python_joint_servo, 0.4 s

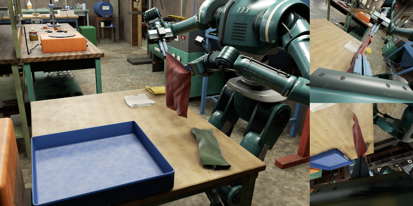R joints 39 63 -30 129 106 -78 150, 341 -151 258, -1 67 -74, -100 6 8, 2. L joints 23 56 -32 132 102 -46 -23, 343 60 256, 11 -94 -33, -94 -21 27, 2. Torso joints 434. Base. Camera 873 958 518, -37 -85 -37, -92 40 2
right.servo_j([0.680, 1.098, -0.527, 2.246, 1.848, -1.361, 2.618])
right.gripper.move(0.002)
left.servo_j([0.397, 0.973, -0.558, 2.306, 1.784, -0.811, -0.409])
left.gripper.move(0.002)
torso.move(0.434)
base.move(0.000, 0.000, 0.000)

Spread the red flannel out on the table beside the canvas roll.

right.servo_j([0.671, 1.027, -0.597, 2.126, 1.772, -1.350, 2.643])
right.gripper.move(0.003)
left.servo_j([0.518, 0.890, -0.656, 2.149, 1.750, -0.938, -0.299])
left.gripper.move(0.003)
